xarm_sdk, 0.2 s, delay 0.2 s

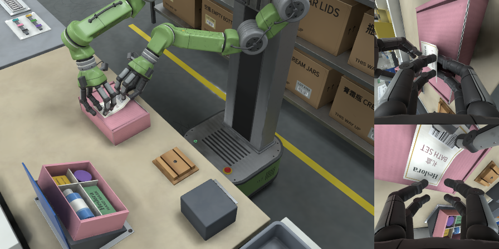R 678 27 95, 3 38 -93, -50 81 31, 30, tips 18 -23 146, 18 23 146, -18 23 147, -18 -22 146. L 580 -2 88, 77 2 -64, -64 -2 -77, 0, tips 18 6 146, 18 -7 146, -18 -7 146, -18 6 146. Base. Camera 1044 966 977, -43 -56 -70, -79 61 0
right.set_servo_cartesian([678.3, 26.9, 94.6, 161.4, 12.3, -152.1])
right.set_gripper_position(201)
right.move_thumb(18.0, -23.3, 146.2)
right.move_index(18.4, 22.5, 146.1)
right.move_middle(-18.4, 23.1, 146.8)
right.move_ring(-18.4, -22.4, 146.3)
left.set_servo_cartesian([580.1, -1.7, 88.3, -130.0, 0.1, -88.4])
left.set_gripper_position(0)
left.move_thumb(18.0, 5.9, 146.0)
left.move_index(18.4, -7.2, 145.9)
left.move_middle(-18.4, -6.9, 146.4)
left.move_ring(-18.4, 6.0, 145.9)
base.move(0.0, 0.0, 0.0)

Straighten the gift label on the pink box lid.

right.set_servo_cartesian([664.9, 23.4, 86.7, 161.4, 12.3, -152.1])
right.set_gripper_position(203)
right.move_thumb(18.0, -23.4, 146.2)
right.move_index(18.4, 22.9, 146.2)
right.move_middle(-18.4, 23.3, 146.1)
right.move_ring(-18.4, -22.6, 146.3)
left.set_servo_cartesian([579.8, -2.0, 88.5, -130.0, 0.1, -88.5])
left.move_thumb(18.1, 2.6, 144.5)
left.move_index(18.4, -2.8, 144.0)
left.move_middle(-18.4, -0.7, 143.8)
left.move_ring(-18.4, 0.7, 143.4)
base.move(0.1, 0.0, 0.0)
